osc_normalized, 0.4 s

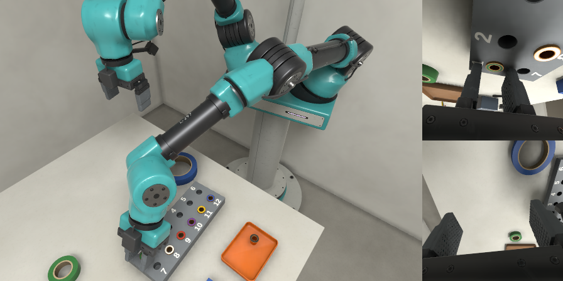R 637 -234 244, 0 0 -100, 0 100 0, 94. L 889 -36 46, 42 -2 -91, 3 100 -1, 31. Camera 1031 216 632, -64 -34 -69, -47 88 0

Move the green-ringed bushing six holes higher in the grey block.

[0.000, 0.000, 0.000, 0.000, 0.000, 0.000, -1.00, -0.001, -0.003, 0.001, 0.000, 0.000, 0.000, 1.00]
